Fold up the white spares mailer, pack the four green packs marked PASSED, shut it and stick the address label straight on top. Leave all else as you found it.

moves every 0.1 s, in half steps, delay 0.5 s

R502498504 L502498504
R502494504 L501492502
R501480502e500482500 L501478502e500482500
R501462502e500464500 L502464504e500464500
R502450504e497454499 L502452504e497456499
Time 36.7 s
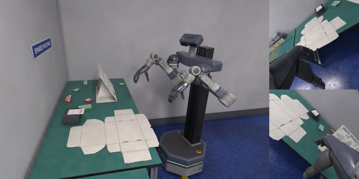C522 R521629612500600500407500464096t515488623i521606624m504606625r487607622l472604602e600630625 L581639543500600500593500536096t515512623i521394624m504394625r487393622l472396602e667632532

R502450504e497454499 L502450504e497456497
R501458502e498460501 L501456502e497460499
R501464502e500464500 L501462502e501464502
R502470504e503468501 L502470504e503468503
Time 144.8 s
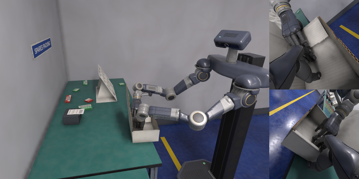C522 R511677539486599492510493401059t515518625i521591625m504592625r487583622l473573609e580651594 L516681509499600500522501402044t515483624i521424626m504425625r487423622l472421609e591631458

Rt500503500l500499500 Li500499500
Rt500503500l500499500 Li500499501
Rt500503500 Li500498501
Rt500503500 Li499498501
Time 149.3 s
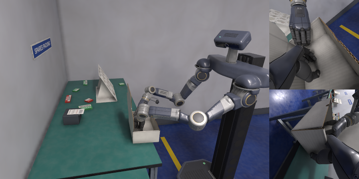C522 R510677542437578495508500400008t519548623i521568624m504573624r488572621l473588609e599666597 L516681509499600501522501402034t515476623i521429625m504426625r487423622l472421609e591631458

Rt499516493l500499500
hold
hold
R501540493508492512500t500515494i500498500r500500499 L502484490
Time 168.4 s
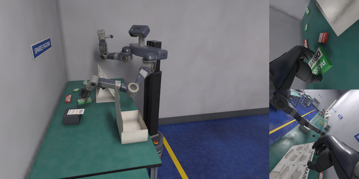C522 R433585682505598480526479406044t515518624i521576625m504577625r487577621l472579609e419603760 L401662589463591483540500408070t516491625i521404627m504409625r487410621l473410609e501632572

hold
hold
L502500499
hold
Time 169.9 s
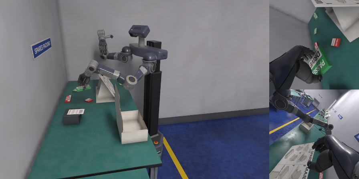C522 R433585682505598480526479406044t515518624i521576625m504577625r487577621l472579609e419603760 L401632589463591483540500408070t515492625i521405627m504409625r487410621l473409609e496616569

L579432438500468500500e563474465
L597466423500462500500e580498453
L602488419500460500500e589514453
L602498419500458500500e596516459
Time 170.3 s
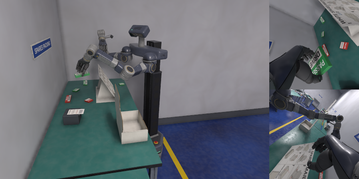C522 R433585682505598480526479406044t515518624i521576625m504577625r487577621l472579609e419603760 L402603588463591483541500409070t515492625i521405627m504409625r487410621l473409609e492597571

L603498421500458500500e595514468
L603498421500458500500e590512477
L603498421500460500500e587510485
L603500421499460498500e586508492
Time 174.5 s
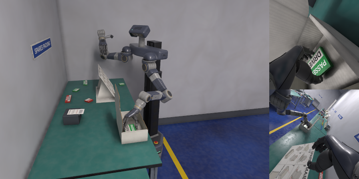C522 R433585682505598480526479406044t515518624i521576625m504577625r487577621l472579609e419603760 L499679510508591460598501522077t515496625i521400626m503407625r487406621l473406607e570654588

Li500503500
hold
Li500499499
Li500497498
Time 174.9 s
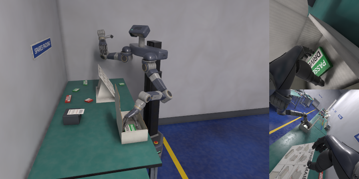C522 R433584682505598480526479406044t515518624i521576625m504577625r487577621l472579609e419603760 L499680510509591461598500522093t515506625i521397625m504399625r487399621l473402606e570654588

Li500495497
L503496501
L503474501i500497498
L503446501i500499500
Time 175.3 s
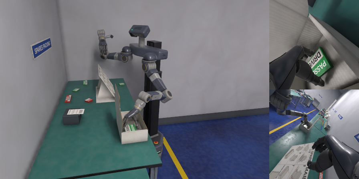C522 R433584682505598480526479406044t515518624i521576625m504577625r487577621l472579609e419603760 L499680510509591461598500522090t515506625i521403627m504400625r487399621l473402606e570654588

L506422504i500501501
L514406507
L519398507e518452468
L515402513500502500500e519448469
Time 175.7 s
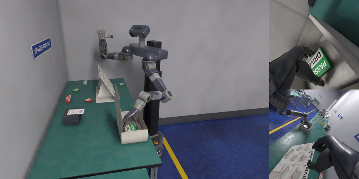C522 R433585682505598480526479406044t515518624i521576625m504577625r487577621l472579609e419603760 L499679510509592461598500522091t515506625i521400625m504400625r487399621l473402606e570654588

L498430558507518501500
L480460608517536503500
L474474628521544504500
L473476631523546503500e502498499
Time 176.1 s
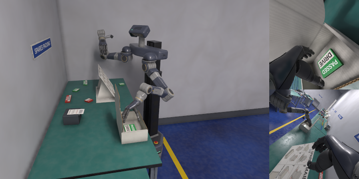C522 R433585682505598480526479406044t515518624i521576625m504577625r487577621l472579609e419603760 L501661511509591460598500522091t515506625i521400625m504400625r487399621l472402605e572648583

L471476631523546503500e498496495
L471476630523544503500e490500492
L471476630524544505500e482502489
L469476630524546505500e476504485
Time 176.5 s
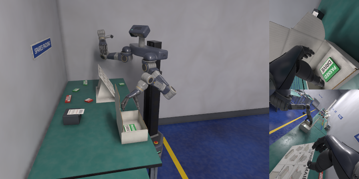C522 R433584682505598480526479406044t515518624i521576625m504577625r487577621l472579609e419603760 L500649523503594465600500508091t515506625i521400625m504400625r487399621l472402605e575641580

L469476630524546505500e468504482
L469476630523546503500e460504479
L469476630523546503500e452504476
L472478622521542504500e451504478
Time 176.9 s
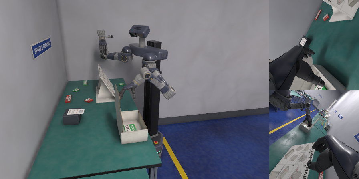C522 R433584682505598480526479406044t515518624i521576625m504577625r487577621l472579609e419603760 L493643552491598481597504475091t515506625i521400625m504400625r487399621l472401605e575641579

L482488576514526502500e466504487
L493496529e488504497
L500498504503502503500
hold
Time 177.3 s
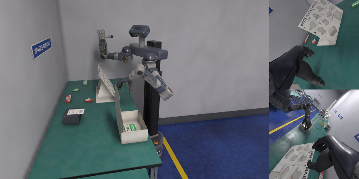C522 R433584682505598480526479406044t515518624i521576625m504577625r487577621l472579609e419603760 L485638584486599504580514442091t515506625i521400625m504400625r487399621l472401605e568642576

hold
hold
L501500502
L501500502
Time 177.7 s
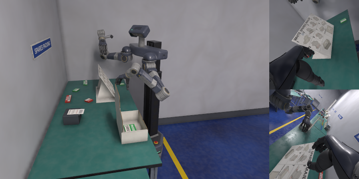C522 R433585682505598480526479406044t515518624i521576625m504577625r487577621l472579609e419603760 L482635598486598514570520431091t515506625i521400625m504400625r487399621l472401605e561642572

L499500503
hold
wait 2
B501504500
B505516500
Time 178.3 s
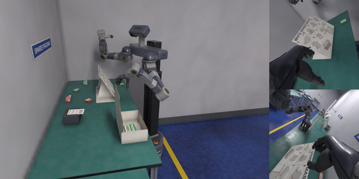C522 R433585682505598480526479406044t515518624i521576625m504577625r487577621l472579609e419603760 L481635598485598515569521431091t515506625i521400625m504400625r487399621l472401605e561642573

B510531499
B514541499
B515545500
B513540500
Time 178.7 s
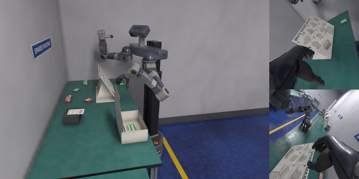C522 R433585682505598480526479406044t515518624i521576625m504577625r487577621l472579609e419603760 L481635598485598515569521431091t515506625i521400625m504400625r487399621l472401605e561642573

B509528499
B504511500
hold
hold
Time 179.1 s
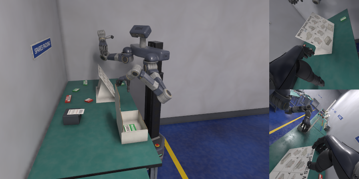C522 R436584668505598480526479406044t515518624i521576625m504577625r487577621l472579609e421602748 L484635583485598515569521431091t515506625i521400625m504400625r487399621l472401605e563642561

L501500502
hold
hold
hold
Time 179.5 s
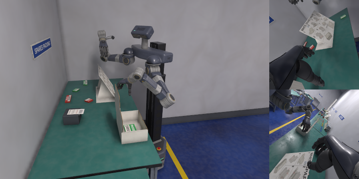C522 R439584657505598480526480406044t515518624i521576625m504577625r487577621l472579609e425603735 L487636572485598515569521431091t515506625i521400625m504400625r487399621l472401605e566642547

hold
hold
R455500522503526497500t500491500i500509500m500509500r500509500l500509500
R408500539506552493500t500487500i500513500m500513500r500513500l500512499
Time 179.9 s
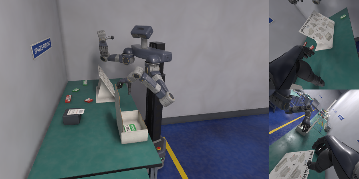C522 R438585658505598480526479406044t515518624i521576625m504577625r487577621l472579609e424603736 L486635574485598515569521431091t515506625i521400625m504400625r487399621l472401605e566642548

R390498554506560493500e536488550
R390498563506560495500
R392500573506560495500
R397500579506558493500l500501500e534484537
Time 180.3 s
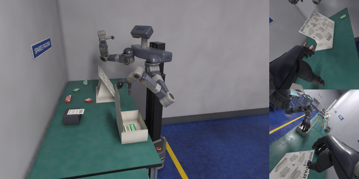C522 R437585659505598480524480405044t515517624i521576625m504577625r487577621l472579609e424603736 L486635574485598515569521431091t515506625i521400625m504400625r487399621l472401605e566642548

R403498586506556495500
R405498591506554495500
R412500597505550496500e525478522
R416508601505548496500e525482522
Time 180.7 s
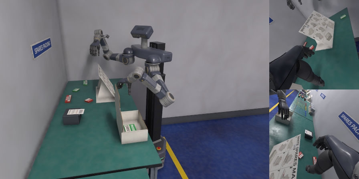C522 R413585670502599483479484404069t515505624i521589625m504589625r487590621l472591608e431601745 L486635574485598515569521431091t515506625i521400625m504400625r487399621l472401605e566642548

R427528601505544498500e525500522
R437552594505540498500
R449580582505532498500
R463602569504524498500
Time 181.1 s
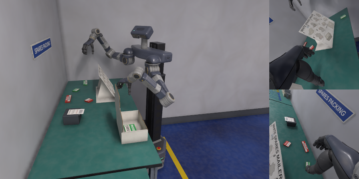C522 R391585689501599486441490420069t515504624i521589625m504589625r487590621l472592608e437597752 L486635574485598515569521431091t515506625i521400625m504400625r487399621l472401605e566642548

R471612561502520499500e533572520
R475614557502520499500e533566516
R478614558504518498500e531562510
R477614556504518498500e528564503
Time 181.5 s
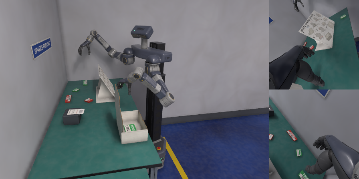C522 R375593710501599489419495442069t515504624i521589625m504589625r487590621l472592608e442597756 L486635574485598515569521431091t515506625i521400625m504400625r487399621l472401605e566642548

R475612557502520499500e523560498
R475612557502518499500e522556495
R475614557502518499500e518550492
R478606554502518499500e513544490
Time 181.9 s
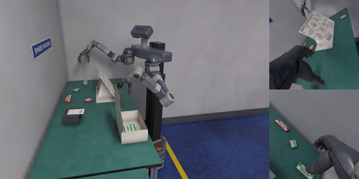C522 R368618724501600491410497456069t515505624i521589625m504589625r487590621l472592608e449611760 L486635574485598515569521431091t515506625i521400625m504400625r487399621l472401605e566642548

R488564532
R498520510503504501500
hold
hold
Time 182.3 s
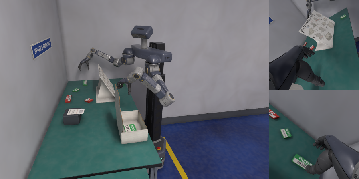C522 R362643737502600492405499468069t515505624i521589625m504589625r487590621l472592608e454625760 L486635574485598515569521431091t515506625i521400625m504400625r487399621l472401605e566642548

hold
hold
hold
R499496498
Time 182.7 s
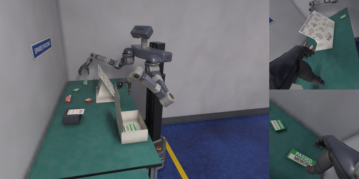C522 R360655743502600493403500475069t515505624i521589625m504589625r487590621l472592608e456631759 L486635574485598515569521431091t515506625i521400625m504400625r487399621l472401605e566642548

hold
hold
hold
R502544499
R500588500
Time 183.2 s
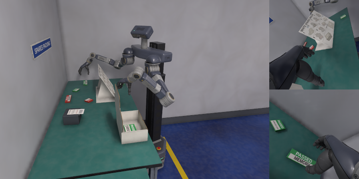C522 R360655743502600493403500475069t515505624i521589625m504589625r487590621l472592608e456631759 L486635574485598515569521431091t515506625i521400625m504400625r487399621l472401605e566642548

R501598502e514542483
R500586500e511532486
R503568501
R502550499
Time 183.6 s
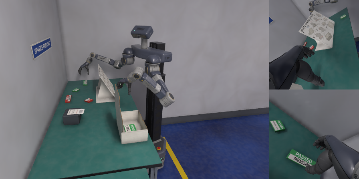C522 R359656742501600493403500475069t515505624i521589625m504589625r487590621l472592608e456631759 L486635574485598515569521431091t515506625i521400625m504400625r487399621l472401605e566642548

R502524499
R502506499
hold
hold
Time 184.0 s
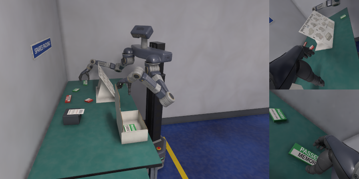C522 R359676742502600493403500475069t515505624i521589625m504589625r487590621l472592608e459639755 L486635574485598515569521431091t515506625i521400625m504400625r487399621l472401605e566642548

Rt500506500i500495500m500496500r500495500l500494501
Ri500494500m500495500l500493501
Rt500506500i500494500m500495500r500495500
Rt500505500i500494500m500495500r500495500l500496500
Rt500505500i500495500m500495500r500495500l500496500
Rt500504500i500495500m500495500r500495500l500496500
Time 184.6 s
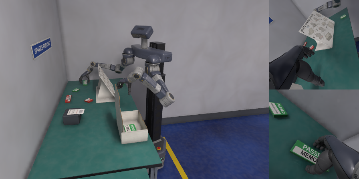C522 R359681742502600493403500475069t515505624i521589625m504589625r487590621l472592608e459642754 L486635574485598515569521431091t515506625i521400625m504400625r487399621l472401605e566642548

Rt500504500i500495500m500495500r500495500l500496500
Rt500504500i500495500m500495500r500495500l500496500
Ri500495500m500496500r500495500l500496500
Rt500504500i500495500m500496500r500495500l500496500
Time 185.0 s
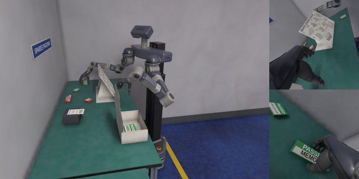C522 R359681742502600493403500475057t515511624i521582625m504584625r487584621l472584609e459642754 L486635574485598515569521431091t515506625i521400625m504400625r487399621l472401605e566642548

Rt500499500i500501500m500496500r500495500l500496500
Ri500501500m500496500r500495500l500496500
Rm500496500r500501500l500495500
Rt500510499i500495499m499500500r500499500l500497500
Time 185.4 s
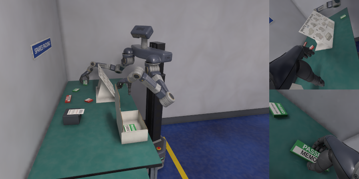C522 R359681742502600493403500475046t515516624i521576625m504578625r487578621l472579609e459642754 L486635574485598515569521431091t515506625i521400625m504400625r487399621l472401605e566642548

Rt501520497i500490498m500499499r500499500
Rt502526495i500487498m500496499r500497499
R502494499t501523495m501494498
R502476499t501523495i499487497m500493498r500496499l500499500
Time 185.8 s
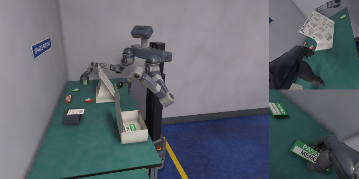C522 R359681742502600493403500475044t515515624i521575625m504573625r487573622l472574609e459642754 L486635574485598515569521431091t515506625i521400625m504400625r487399621l472401605e566642548

R503450501i499486497
R503420501r501497500
R503398501l500499500e485454520
R502388499e481442522
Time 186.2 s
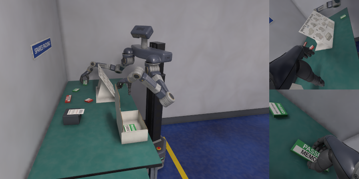C522 R359681742502600493403500475040t515518624i521573625m504574625r487573622l472571609e459642754 L486635574485598515569521431091t515506625i521400625m504400625r487399621l472401605e566642548

R502396499e481444517
R502436499
R503478501 L502500499
hold
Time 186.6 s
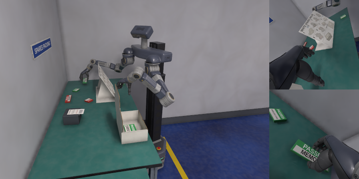C522 R359671743501600493403500475039t516518624i521573625m504573625r487573621l472570609e458639756 L486635574485598515569521431091t515506625i521400625m504400625r487399621l472401605e566642548

hold
hold
hold
hold
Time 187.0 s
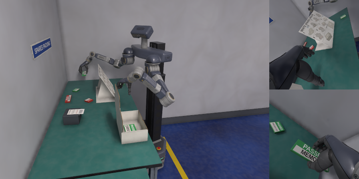C522 R359651742501600493403500475039t516518624i521573625m504573625r488573622l472570609e455628759 L486635574485598515569521431091t515506625i521400625m504400625r487399621l472401605e566642548

Rt500523495r500496499
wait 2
R515450476498492501500
R526402451498484501500
R530384440499480503500e482450508
R529384439497480503500e481444506
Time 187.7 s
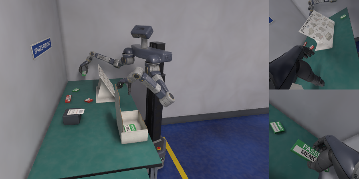C522 R359651743502600493403500475039t516518624i521573625m504573625r488573622l472570609e455628759 L486635574485598515569521431091t515506625i521400625m504400625r487399621l472401605e566642548

R530386440496482502500e477440502
R529386443498482501500e472438495
R529386443498480501500e469436490
R530386440496480502500t499523495m501494499e469436485
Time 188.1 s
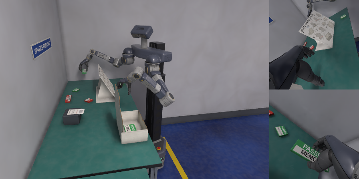C522 R362641738502600493405499469039t515518624i521573625m504573625r488573621l472570609e454625760 L486635574485598515569521431091t515506625i521400625m504400625r487399621l472401605e566642548

R532390440497480503500e470434483 Le500500500
R537396435497476503500e470438476
R551416422497470503500e474456477
R564438412495464504500e478474479
